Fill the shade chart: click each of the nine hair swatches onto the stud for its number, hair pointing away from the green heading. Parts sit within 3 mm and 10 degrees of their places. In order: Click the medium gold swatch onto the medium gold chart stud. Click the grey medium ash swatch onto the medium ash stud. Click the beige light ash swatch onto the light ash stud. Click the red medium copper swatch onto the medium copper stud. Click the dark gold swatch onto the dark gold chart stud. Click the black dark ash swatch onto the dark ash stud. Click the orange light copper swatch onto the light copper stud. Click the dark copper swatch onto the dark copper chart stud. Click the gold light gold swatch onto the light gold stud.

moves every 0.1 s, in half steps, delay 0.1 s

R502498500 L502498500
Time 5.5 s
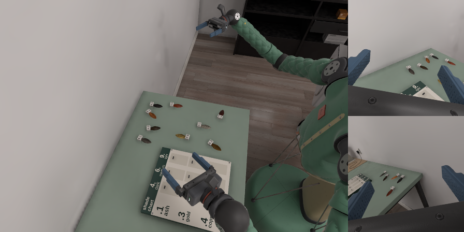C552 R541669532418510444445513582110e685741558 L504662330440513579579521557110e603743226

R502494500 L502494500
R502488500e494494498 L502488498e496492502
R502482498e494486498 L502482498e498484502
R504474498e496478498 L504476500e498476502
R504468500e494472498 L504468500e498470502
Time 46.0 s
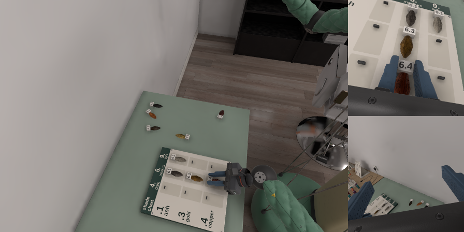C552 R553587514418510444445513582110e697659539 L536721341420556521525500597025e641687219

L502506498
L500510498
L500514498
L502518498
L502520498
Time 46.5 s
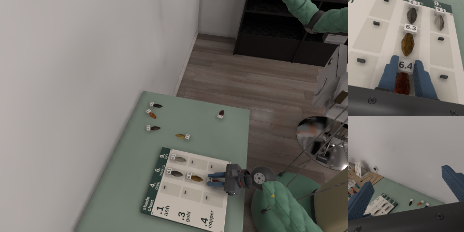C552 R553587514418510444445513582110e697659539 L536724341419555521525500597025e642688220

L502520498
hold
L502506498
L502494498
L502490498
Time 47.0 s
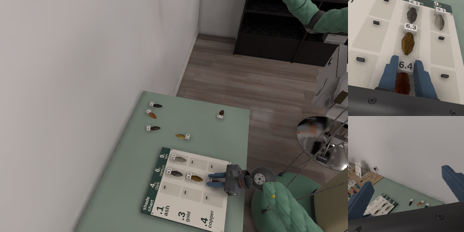C552 R553587514418510444445514582110e697659539 L536724341420556521525500597025e642688220

hold
hold
hold
L502490498500502500517
hold
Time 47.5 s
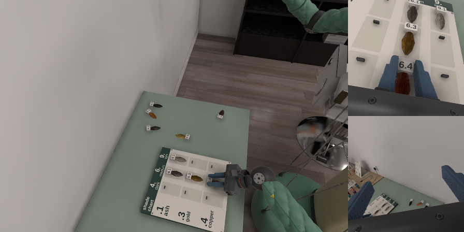C552 R553587514418510444445513582110e698659539 L536724341420556521525500597025e641687219

hold
hold
hold
hold
hold
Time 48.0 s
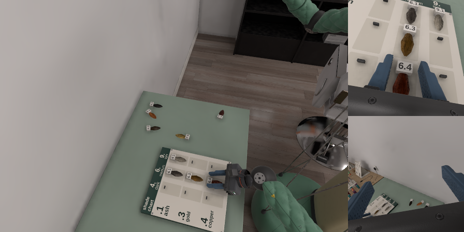C552 R553587514418510444445513582110e697659539 L536723341420556521526500597042e641687219

hold
hold
L502480498500500500508
L498460504500498500500e486504508
L476454528502494500500e470526542
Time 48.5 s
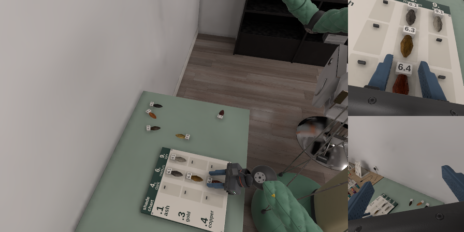C552 R553587514418510444445513582110e697659539 L536719342420556521526500597048e640687219

L452458556500492500500e449548578
L437470576500490500500
L435484584500488500500
L435492582500488502500
L433494581500488502500
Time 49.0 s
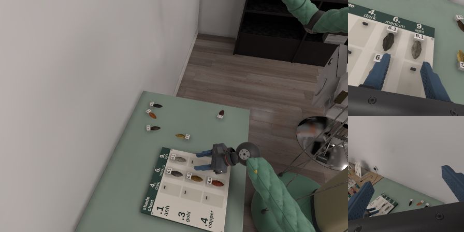C552 R553587514418510444445514582110e697659539 L519713361418556513516500599050e626700245

L433494581500488500500e445538624
L435492584500488500500e445530626
L437494582500490500500e447518620
L433494581502490500500
L435494580502488500500
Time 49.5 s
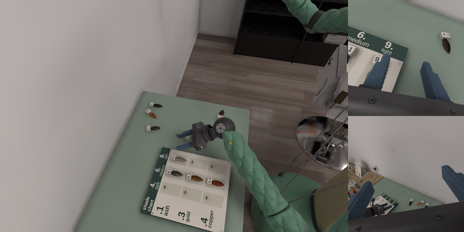C552 R553587514418510444445513582110e698659539 L499712387417556504504500600050e612707277

L433494582500488502500
L433496582500488502500
L435498580500488500500
L431506575500490500500e453478618
L434516564500492500500
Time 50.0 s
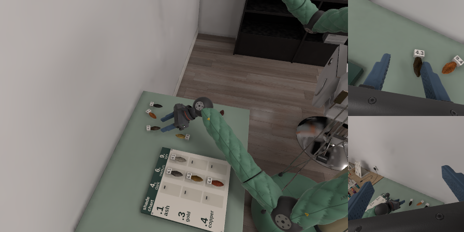C552 R553587514418510444445513582110e698659539 L480714409417556494494501600050e598703307

L450524540502494500500
L466524516
L484516500
L496502494500500500500
L502498496
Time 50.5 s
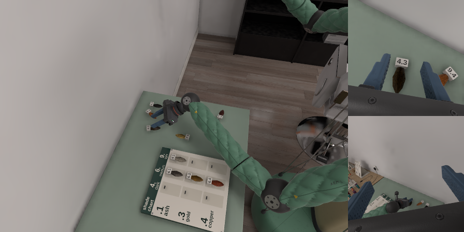C552 R553587514418510444445513582110e698659539 L473718413417556493491500600050e594700316

L502498498
hold
hold
L492510494
L484522494
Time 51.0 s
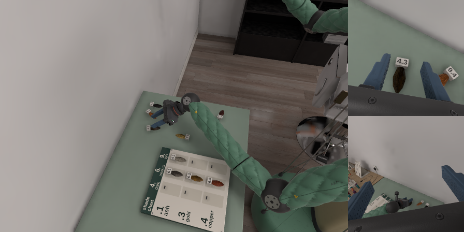C552 R553587514418510444445513582110e698659539 L472720413417556493491500600050e594700316

L478532494500498500500
L476534494
L478530494
L486520496
L494510498
